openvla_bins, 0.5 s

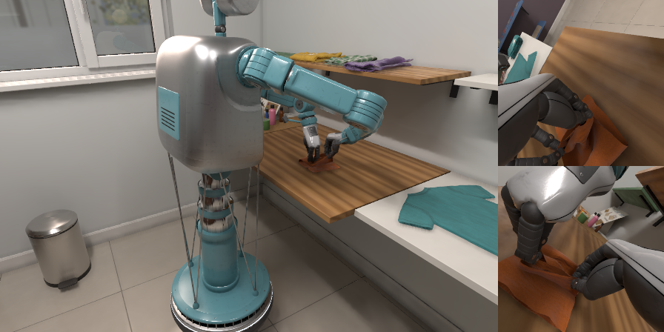R 336 -43 1308, -10 78 62, -29 -62 73, 0, tips 17 42 122, 21 55 124, 5 52 123. L 251 -30 1277, 8 78 62, -29 -58 77, 0, tips 12 -49 122, 22 -47 124, 4 -49 126. Base. Camera 1328, -2 -91 -41

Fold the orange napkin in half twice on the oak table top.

132 136 120 131 127 130 0 128 128 128 128 128 128 128 128 128 132 137 120 133 127 129 0 128 128 128 128 128 128 128 128 128 128 128 128
